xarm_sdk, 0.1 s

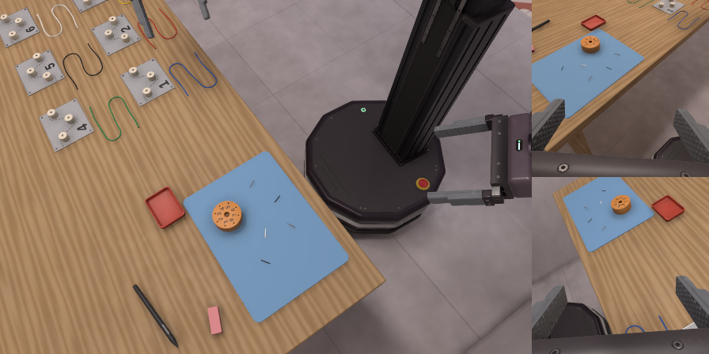R 522 -170 211, 11 74 -66, 93 -31 -19, 110. L 283 334 216, 61 -56 -57, -69 -72 -3, 110. Camera 623 468 764, -15 -41 -90, -88 47 -6
right.set_servo_cartesian([521.6, -169.9, 211.0, -164.1, -46.8, 60.0])
right.set_gripper_position(850)
left.set_servo_cartesian([283.1, 334.4, 215.9, -176.7, -55.3, -46.6])
left.set_gripper_position(850)

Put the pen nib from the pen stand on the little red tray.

right.set_servo_cartesian([520.9, -170.0, 189.4, -164.1, -46.8, 60.0])
left.set_servo_cartesian([283.6, 333.7, 195.2, -176.6, -55.3, -46.6])
